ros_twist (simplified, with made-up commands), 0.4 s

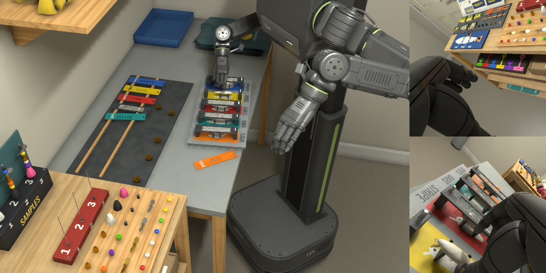R 170 -253 891, 10 17 -98, 55 82 19, 28, tips 12 10 105, 13 66 106, 5 37 62, -9 34 56, -18 33 50. L 380 390 1207, 0 0 -100, -99 -17 0, 81, tips 13 10 103, 18 -89 104, 3 -90 105, -11 -90 102, -24 -88 86. Base. Camera 958 1016 1963, -35 -65 -67, -87 49 -2

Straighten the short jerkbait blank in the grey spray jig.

right_twist: {linear: {x: 0.000, y: 0.000, z: 0.000}, angular: {x: 0.00, y: 0.00, z: 0.00}}
right_gripper: {position: 0.020}
right_thumb: {thumb_x: 0.000, thumb_y: 0.000, thumb_z: 0.000}
right_index: {index_x: 0.000, index_y: -0.001, index_z: 0.000}
right_middle: {middle_x: 0.000, middle_y: 0.000, middle_z: 0.001}
right_ring: {ring_x: 0.003, ring_y: 0.000, ring_z: -0.001}
right_little: {little_x: 0.000, little_y: 0.000, little_z: 0.000}
left_twist: {linear: {x: 0.000, y: 0.000, z: 0.000}, angular: {x: 0.00, y: 0.00, z: 0.00}}
left_gripper: {position: 0.081}
left_thumb: {thumb_x: 0.000, thumb_y: 0.000, thumb_z: 0.000}
left_index: {index_x: 0.000, index_y: 0.000, index_z: 0.000}
left_middle: {middle_x: 0.000, middle_y: 0.000, middle_z: 0.000}
left_ring: {ring_x: 0.000, ring_y: 0.000, ring_z: 0.000}
left_little: {little_x: 0.000, little_y: 0.000, little_z: 0.000}
cmd_vel: {linear: {x: 0.000, y: 0.000}, angular: {z: 0.000}}
